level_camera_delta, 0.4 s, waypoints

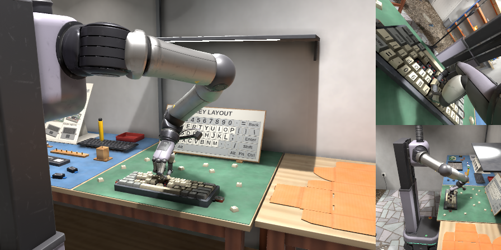R -71 389 955, 0 100 0, -40 -1 -92, 6, tips 15 25 91, 15 50 92, 5 37 56, -8 35 50. Base. Camera 421, 0 22 97, 100 1 0

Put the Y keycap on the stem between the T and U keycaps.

R499506500500501500494t500503498i501497499m500500500r500500500 B500500500
